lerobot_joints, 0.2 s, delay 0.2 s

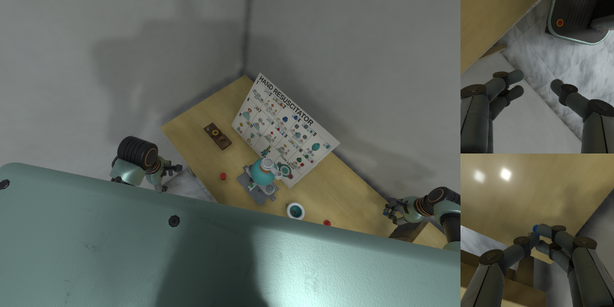R joints 1 41 53 46 -64 -18, 348 -586 782, 1 0 -100, 99 -13 1, 0, tips 0 -6 145, 12 8 147, -12 4 145. L joints -27 15 128 13 -100 19, 272 276 918, 0 0 -100, -99 -17 0, 34, tips 0 26 145, 12 -25 147, -12 -25 146. Torso joints 866. Base. Camera 111 11 1605, 41 8 -91, 20 -98 0
{"right_j1.pos": 1.4, "right_j2.pos": 40.6, "right_j3.pos": 53.4, "right_j4.pos": 46.2, "right_j5.pos": -63.6, "right_j6.pos": -18.2, "right_grip.pos": 0, "right_thumb_x.pos": 0.0, "right_thumb_y.pos": -5.6, "right_thumb_z.pos": 145.1, "right_index_x.pos": 11.5, "right_index_y.pos": 8.0, "right_index_z.pos": 146.8, "right_middle_x.pos": -11.5, "right_middle_y.pos": 4.2, "right_middle_z.pos": 145.2, "left_j1.pos": -26.7, "left_j2.pos": 14.8, "left_j3.pos": 128.0, "left_j4.pos": 13.3, "left_j5.pos": -100.0, "left_j6.pos": 19.1, "left_grip.pos": 27, "left_thumb_x.pos": 0.0, "left_thumb_y.pos": 26.2, "left_thumb_z.pos": 145.2, "left_index_x.pos": 11.5, "left_index_y.pos": -25.3, "left_index_z.pos": 147.0, "left_middle_x.pos": -11.5, "left_middle_y.pos": -25.3, "left_middle_z.pos": 146.5, "t1.pos": 866.1, "forward.pos": 0.0, "left.pos": 0.0, "turn_left.pos": 0.0}

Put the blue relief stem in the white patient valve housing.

{"right_j1.pos": -5.0, "right_j2.pos": 48.3, "right_j3.pos": 73.1, "right_j4.pos": 52.1, "right_j5.pos": -73.6, "right_j6.pos": -9.6, "right_grip.pos": 0, "right_thumb_x.pos": 0.0, "right_thumb_y.pos": -1.4, "right_thumb_z.pos": 142.9, "right_index_x.pos": 11.5, "right_index_y.pos": 1.5, "right_index_z.pos": 144.4, "right_middle_x.pos": -11.5, "right_middle_y.pos": 2.8, "right_middle_z.pos": 144.7, "left_j1.pos": -26.7, "left_j2.pos": 14.9, "left_j3.pos": 128.0, "left_j4.pos": 13.3, "left_j5.pos": -100.0, "left_j6.pos": 19.1, "left_grip.pos": 27, "left_thumb_x.pos": 0.0, "left_thumb_y.pos": 26.4, "left_thumb_z.pos": 145.9, "left_index_x.pos": 11.5, "left_index_y.pos": -25.4, "left_index_z.pos": 146.9, "left_middle_x.pos": -11.5, "left_middle_y.pos": -25.4, "left_middle_z.pos": 146.4, "t1.pos": 866.1, "forward.pos": 0.0, "left.pos": -0.1, "turn_left.pos": 0.0}
